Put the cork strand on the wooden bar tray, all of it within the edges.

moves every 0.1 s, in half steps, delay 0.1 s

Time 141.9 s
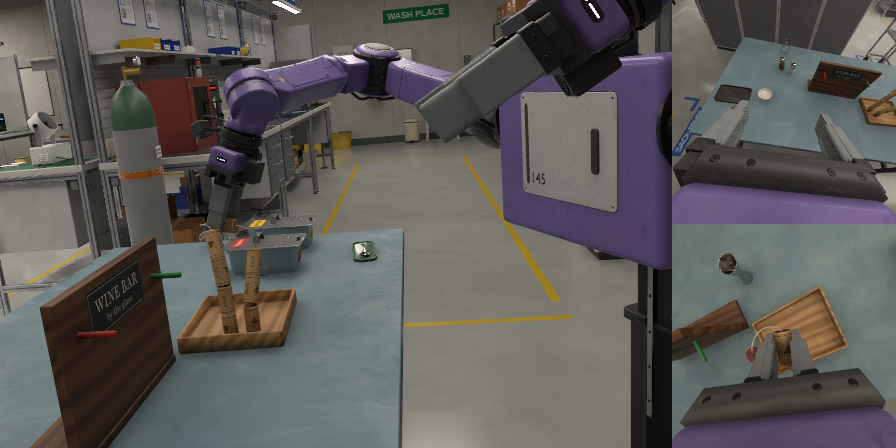C512 R444558521463593503536511593022e519499583 L515509369415552506509503600094e629527348

R481616542494544495500
R486614530494542495500
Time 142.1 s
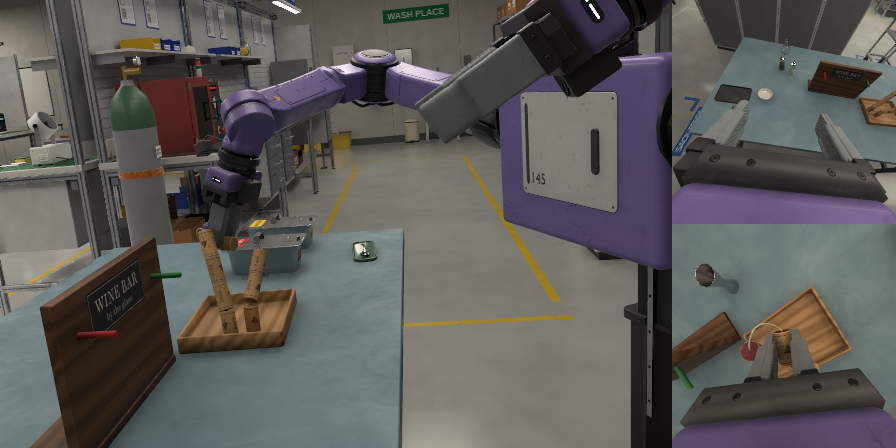C512 R442569526466594506550512586022e517504583 L515509368415552506509503600094e629527348

R490606520497540494500
R494594516497540494500
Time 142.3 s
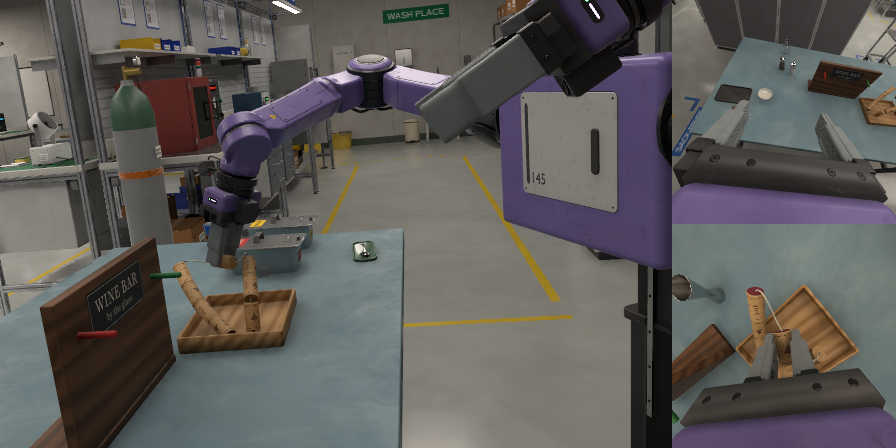C512 R441576528468594508557512581022e516505582 L515509368415552506509503600094e629527348

R498574520498538496500
R504554528500538497500
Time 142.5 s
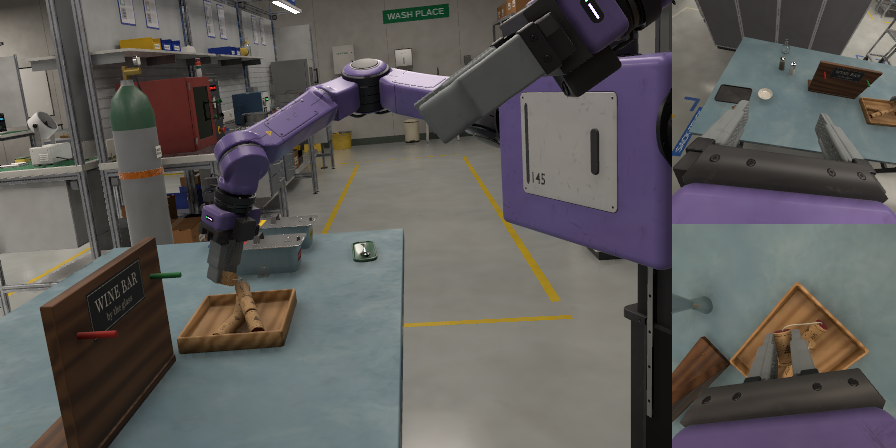C512 R441584529471595512567512573022e513507580 L515509368415552505509503600094e629527348

R513534536499538499500
R519520539499540499500
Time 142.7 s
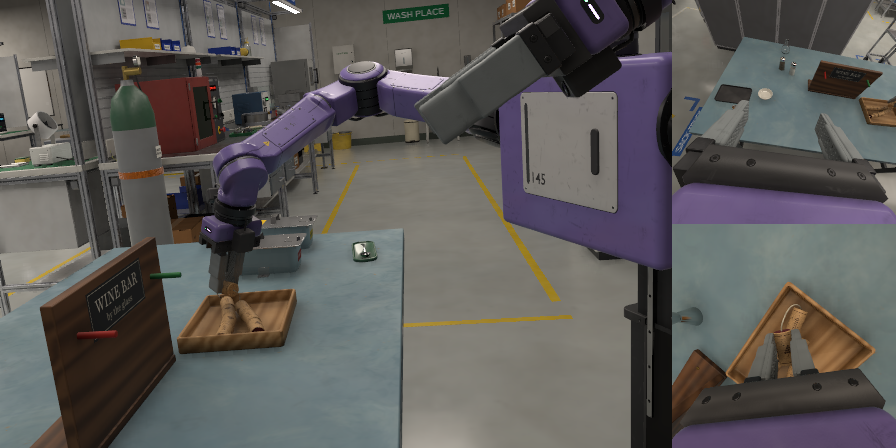C512 R441588532472595514574512566022e513508580 L515509368415552506509503600094e629527348

R519510533500536500500
R515504522501532499500
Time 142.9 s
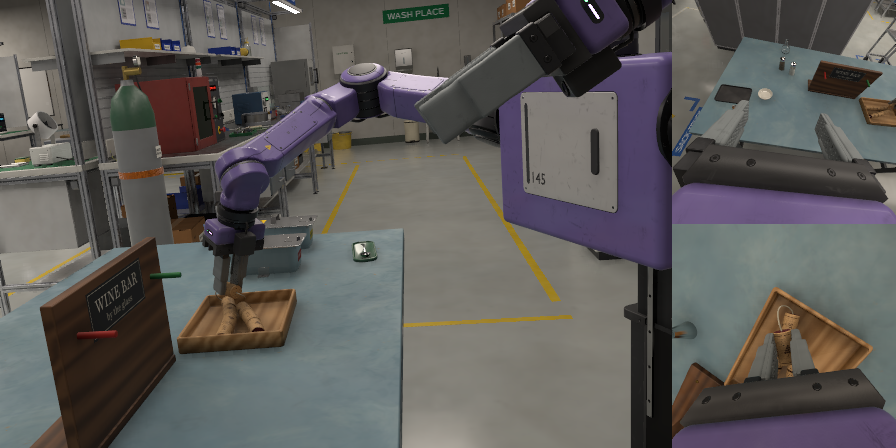C512 R443589535474595516580512558022e514509581 L515509369415552506509503600094e629527348

R511502512
hold
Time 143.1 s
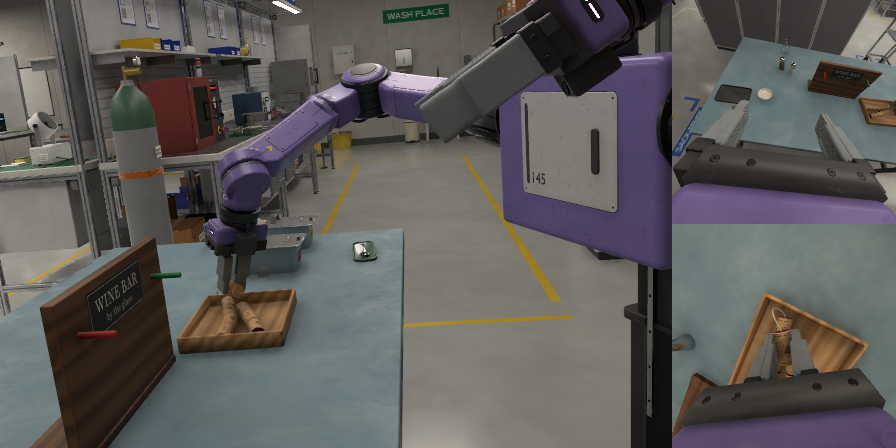C512 R444589536475595518584512553022e514509581 L515509369415552506509503600094e629527348

hold
R501500501500502500500
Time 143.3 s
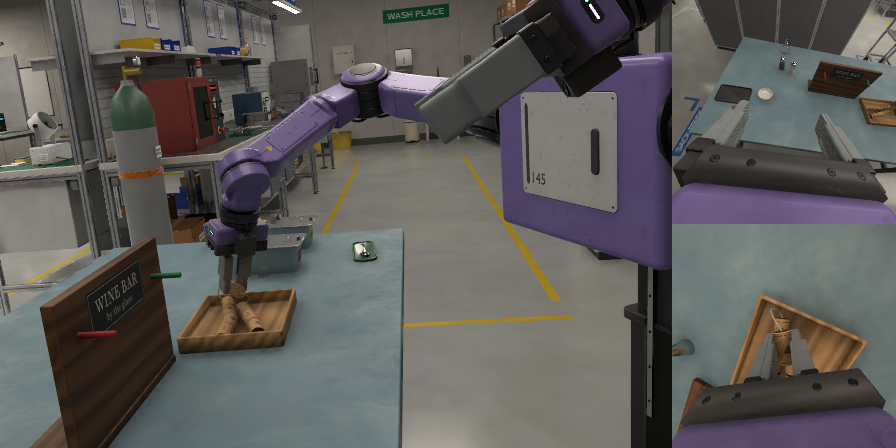C512 R444589536476595519585511551022e514509581 L515509368415552506509503600094e629527348

hold
hold
R506500500500502500500
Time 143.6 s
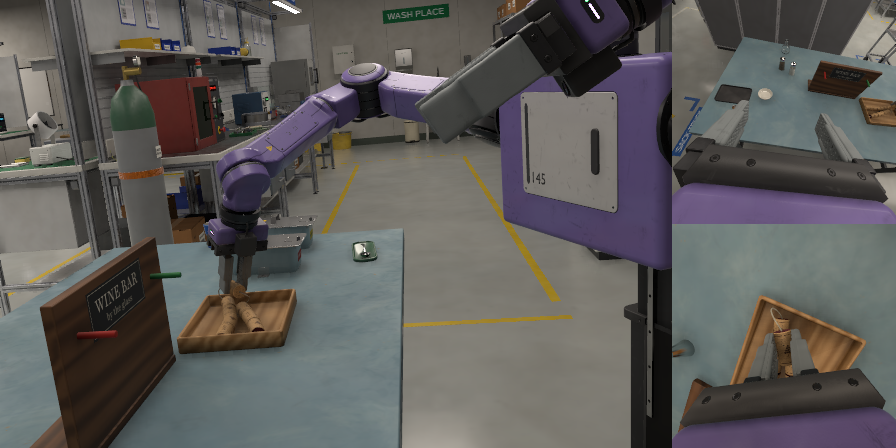C512 R444589536476595519586511550022e514509581 L515509368415552506509503600094e629527348

R514502502500506500500
R531506504500510500500
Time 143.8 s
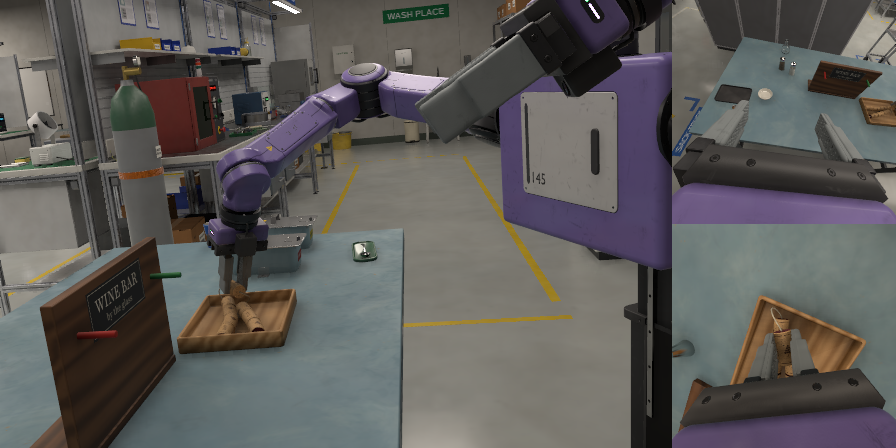C512 R444589536476595519586511550022e514509581 L515509368415552506509503600094e629527348

R547508508500516500500
R557510508500520500500
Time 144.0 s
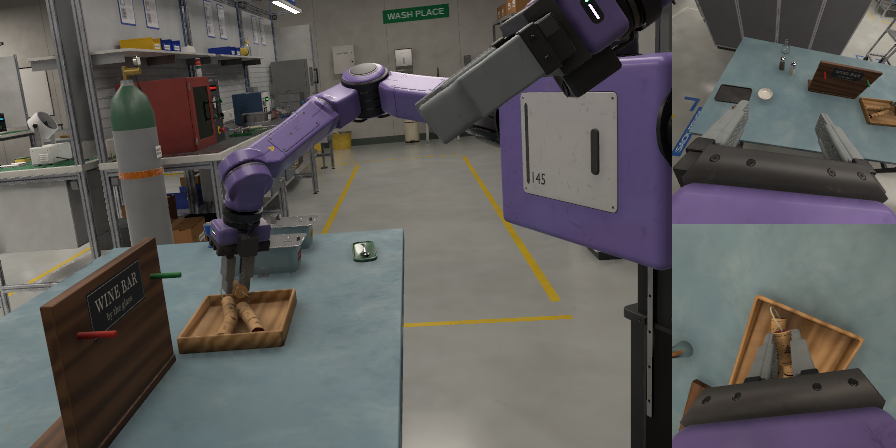C512 R447590537477595520587511548022e515509582 L515509368415552506509503600094e629527348

R560510508500522500500
R553510507500518500500
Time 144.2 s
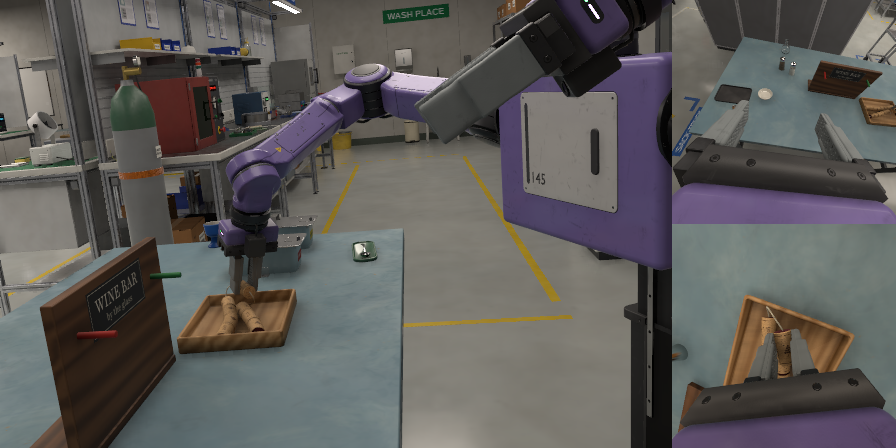C512 R451590537477595521589512543022e517510584 L515509368415552506509503600094e629527348

R538508505500514500500
R524504503
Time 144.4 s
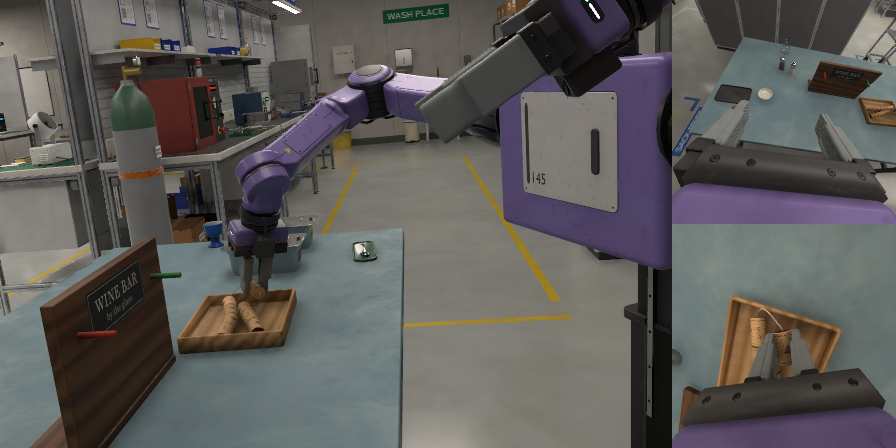C512 R454591538478595522591512539022e518510585 L515509368415552506509503600094e629527348

hold
hold
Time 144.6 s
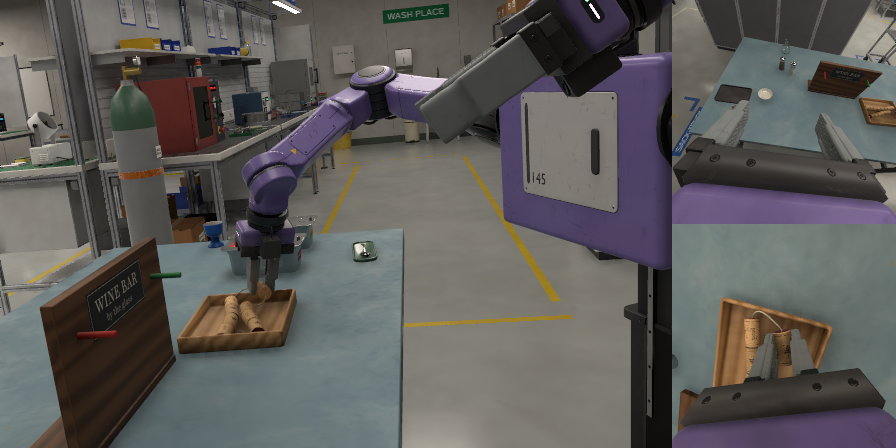C512 R457591538479595522592512536022e519510586 L515509368415552506509503600094e629527348

hold
hold
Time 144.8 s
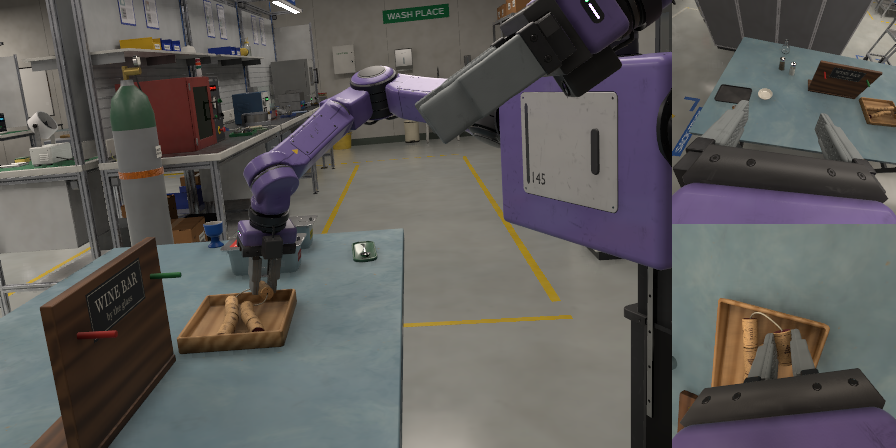C512 R457591538479595523592512536022e519510586 L515509368415552506509503600094e629527348

R500502500
R500506500
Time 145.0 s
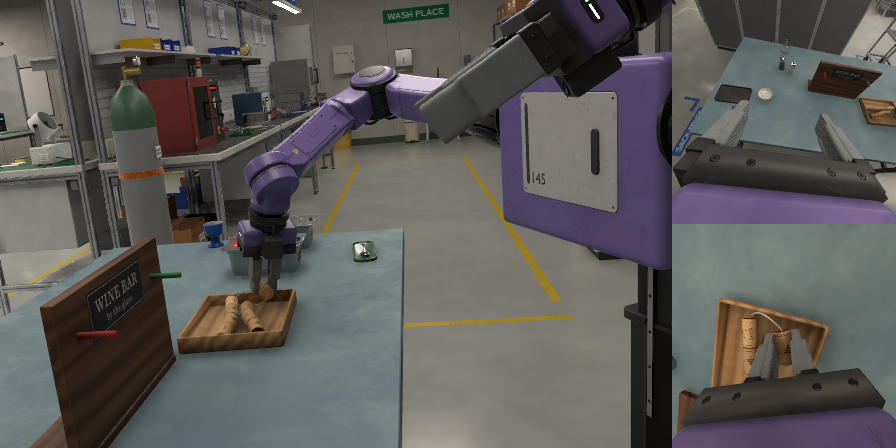C512 R457591538479595523593512536022e519510586 L515509368415552506509503600094e629527348

R501510501
R503512500501500499500
